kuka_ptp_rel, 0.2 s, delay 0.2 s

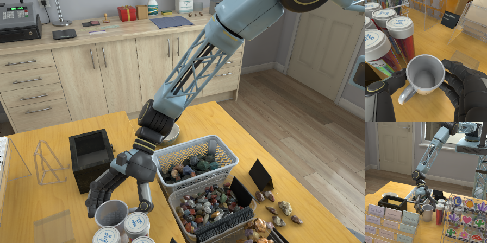R joints -76 75 -12 73 99 51 -47, 201 897 185, -50 61 -61, 77 64 2, 76, tips 0 -52 176, 30 43 178, 0 47 178, -30 42 178. Torso joints 764. Camera -246 899 767, 75 -32 -57, -39 -92 0

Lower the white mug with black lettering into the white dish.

PTP_REL {A1 -0.05, A2 -1.39, A3 0.06, A4 1.11, A5 -0.43, A6 -0.03, A7 0.28}
GRIP(61.0)
